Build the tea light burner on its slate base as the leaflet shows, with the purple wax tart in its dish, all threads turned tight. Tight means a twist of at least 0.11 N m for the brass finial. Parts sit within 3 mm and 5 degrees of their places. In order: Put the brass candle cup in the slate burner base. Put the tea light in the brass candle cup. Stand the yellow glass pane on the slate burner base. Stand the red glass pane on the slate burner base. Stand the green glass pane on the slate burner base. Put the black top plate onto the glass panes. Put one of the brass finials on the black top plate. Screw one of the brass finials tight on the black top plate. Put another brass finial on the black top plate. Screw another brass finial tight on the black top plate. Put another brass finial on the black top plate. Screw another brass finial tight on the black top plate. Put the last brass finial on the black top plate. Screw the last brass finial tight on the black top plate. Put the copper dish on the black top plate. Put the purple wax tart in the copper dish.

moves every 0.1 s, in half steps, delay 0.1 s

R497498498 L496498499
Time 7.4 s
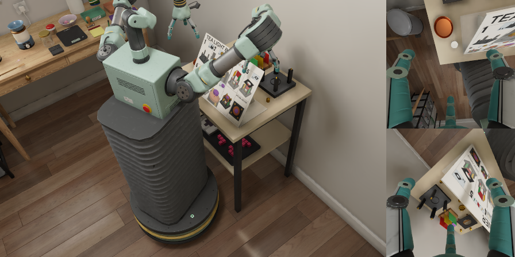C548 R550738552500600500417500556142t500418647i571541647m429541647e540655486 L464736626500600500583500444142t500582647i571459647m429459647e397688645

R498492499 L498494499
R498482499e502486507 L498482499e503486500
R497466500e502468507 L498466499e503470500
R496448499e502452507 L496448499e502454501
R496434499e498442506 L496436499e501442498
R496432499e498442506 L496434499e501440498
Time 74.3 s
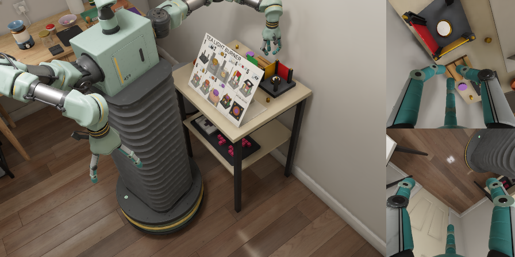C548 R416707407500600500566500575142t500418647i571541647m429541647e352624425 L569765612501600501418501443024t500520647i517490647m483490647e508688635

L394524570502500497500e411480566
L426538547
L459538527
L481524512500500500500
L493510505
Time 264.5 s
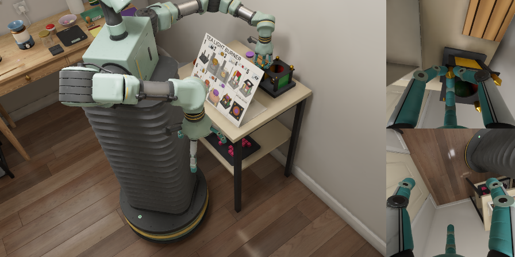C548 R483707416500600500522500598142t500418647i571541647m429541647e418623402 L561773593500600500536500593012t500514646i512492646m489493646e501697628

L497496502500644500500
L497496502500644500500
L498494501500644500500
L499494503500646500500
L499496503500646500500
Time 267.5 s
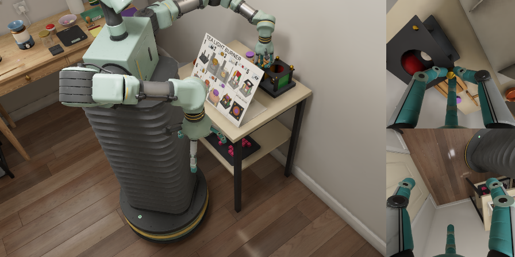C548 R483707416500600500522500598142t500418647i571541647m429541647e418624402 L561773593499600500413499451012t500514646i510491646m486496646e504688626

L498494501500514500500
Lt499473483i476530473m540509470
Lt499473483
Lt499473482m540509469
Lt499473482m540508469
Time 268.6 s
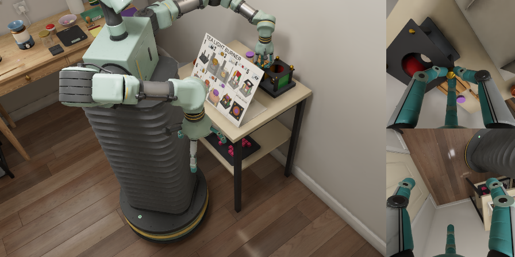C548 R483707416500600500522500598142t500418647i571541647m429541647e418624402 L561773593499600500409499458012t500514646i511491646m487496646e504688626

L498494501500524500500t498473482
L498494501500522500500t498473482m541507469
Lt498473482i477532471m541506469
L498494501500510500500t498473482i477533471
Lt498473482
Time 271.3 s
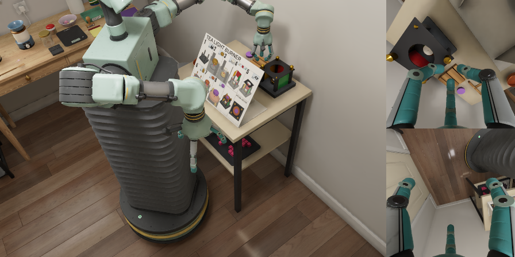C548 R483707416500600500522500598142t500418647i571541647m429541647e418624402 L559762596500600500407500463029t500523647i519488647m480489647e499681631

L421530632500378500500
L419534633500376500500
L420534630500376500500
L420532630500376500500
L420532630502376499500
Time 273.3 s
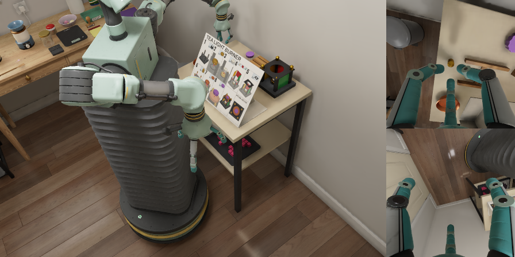C548 R483707417500600500522500598142t500418647i571541647m429541647e418624402 L514788675500600499597500476029t500523647i519488647m480489647e456691660

L498496497
hold
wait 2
L497514495
L497532495502502499500
L497546495
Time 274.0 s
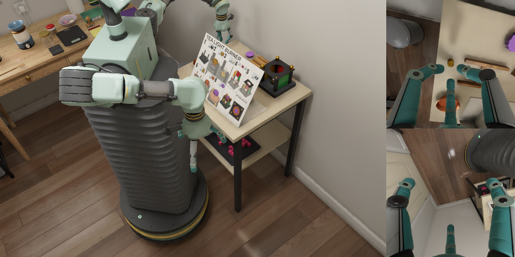C548 R483707417500600500522500598142t500418647i571541647m429541647e418624402 L514788674500600499597500476029t500523647i519488647m480489647e456691660

L497550495
L498546497
L496538498
L497524499
hold
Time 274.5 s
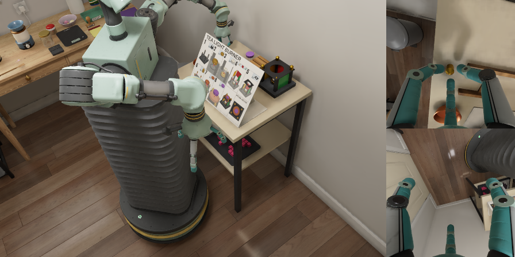C548 R483707417500600500522500598142t500418647i571541647m429541647e418624402 L514798674500600500597500475029t500523647i519488647m480489647e462694658

hold
hold
hold
Lt500494500i496503500m505503500
hold
Lt500494500i496503500m505503500
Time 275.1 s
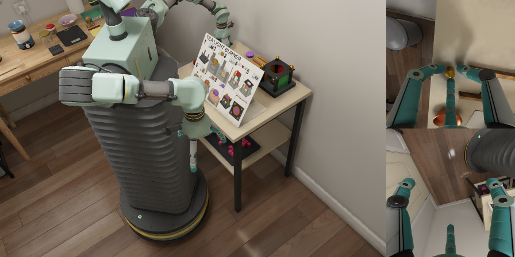C548 R483707417500600500522500598142t500418647i571541647m429541647e418624402 L514800674500600500597500475029t500522647i519488647m480489647e463695658

Lt500494500i495503500m505503500
Lt500494500m505503500
Lt500499499i499500499m503502499
Lt500494497i493504496m507504496
Lt500489494i487508492m513507492
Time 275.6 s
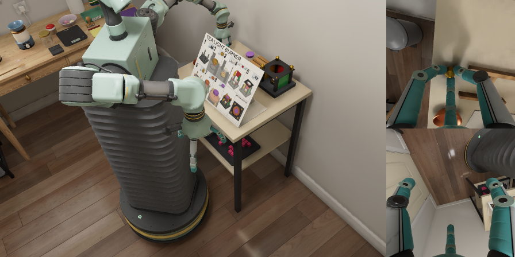C548 R483707417500600500522500598142t500418647i571541647m429541647e418624402 L514800674500600500597500475016t500515648i515491647m486492648e463695658

Lt500487494i485509492m515508491
Lt500488494m514508492
L498482497
L498458497i485509492m514508492
L507436481500486500500
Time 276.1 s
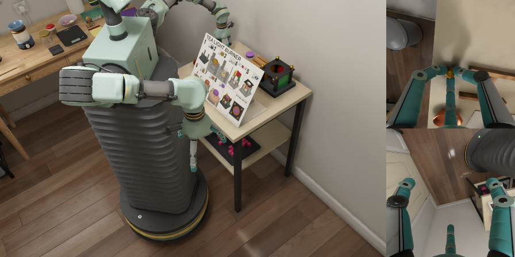C548 R483707417500600500522500598142t500418647i571541647m429541647e418624402 L514800674500600500597500475014t500514647i514492646m488493647e462695658

L525422457500464500500
L541422426500440500500t500488494i484509491m515509491
L556432403500420500500i484510491
L565444391500410500500t500487493i483510490m516509490
L569452386500404500500
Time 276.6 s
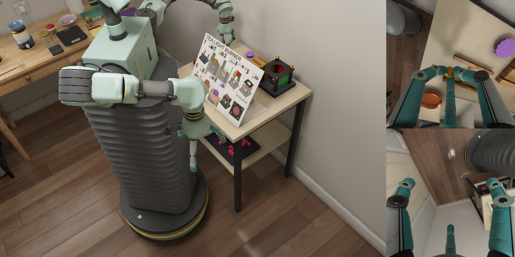C548 R483707417500600500522500598142t500418647i571541647m429541647e418624402 L519787664500600500600500503013t500514647i514492646m488493646e459691659

L568454384500402500500
L568454384500400500500e568494470
L567454382500400500500e576492463
L567454382500402500500
L568454381500402500500
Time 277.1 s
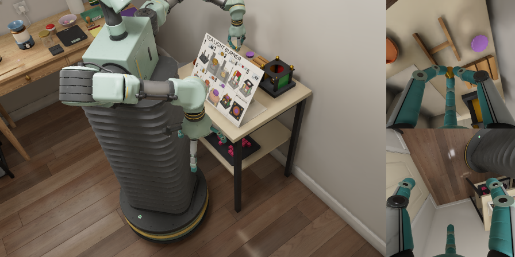C548 R483707417500600500522500598142t500418647i571541647m429541647e418624402 L533779643500600500579500561013t500513646i514492646m488493646e470691654

L568454381500402500500
L568454381499402498500
L568456384499402498500
L566456385499402498500
L567454382500400500500
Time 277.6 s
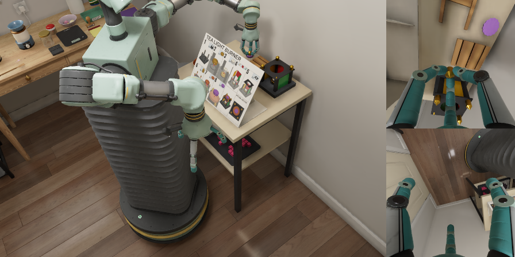C548 R483707417500600500522500598142t500418647i571541647m429541647e418624402 L547770618500600500521500598013t500513646i514492646m488493646e487690644

L567454382500400500500e585488413
L567454382500402500500
L568456384500402500500
L568458384499402498500
L564480389499406498500
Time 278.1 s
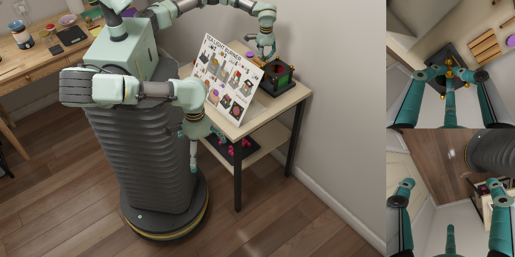C548 R483708416500600500522500598142t500418647i571541647m429541647e418624402 L563760592500600500446499584013t500513646i514492646m488493646e503688627

L556518400499416498500
L541550426500436500500
L524562455500460500500
L509550480
L500528496
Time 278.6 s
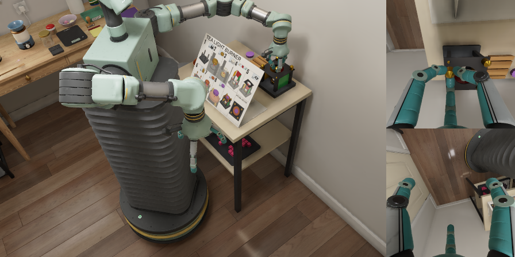C548 R483708416500600500522500598142t500418647i571541647m429541647e418624402 L575764573499600500410499544013t500513646i514492646m488493646e514693607

hold
hold
hold
L497498499
hold
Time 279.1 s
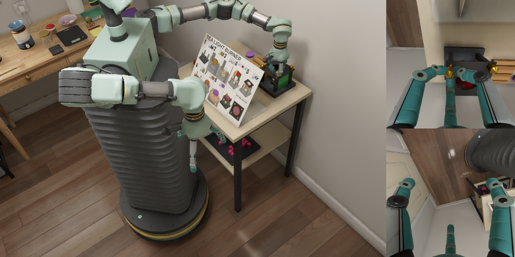C548 R483707416500600500522500598142t500418647i571541647m429541647e418624402 L575768572500600500409500541013t500513646i514492646m488493646e514695606

hold
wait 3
L497496502
L498498504
hold
hold
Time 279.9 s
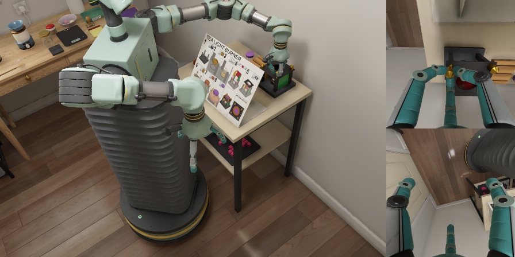C548 R483707416500600500522500598142t500418647i571541647m429541647e418624402 L575768572500600500409500541013t500513646i514492646m488493646e514695606

hold
L497508502
L495518503499498498500
L495522503
L495518503
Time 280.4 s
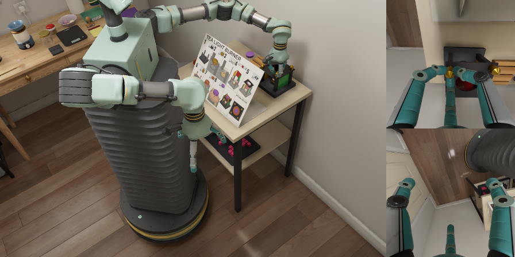C548 R483707416500600500522500598142t500418647i571541647m429541647e418624402 L575769573500600500409500541013t500513646i514492646m488493646e514696606

hold
hold
hold
L498498501502550499500
L498498501502598499500
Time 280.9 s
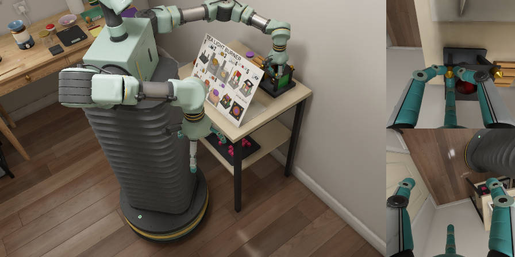C548 R483707416500600500522500598142t500418647i571541647m429541647e418624402 L575772573500600500409501541013t500513646i514492646m488493646e513698607

L498498501502638499500
L497498502500650500500
L497498502500654500500
L497498502500656500500
L497498502502656499500t501488494i484511490m516510490
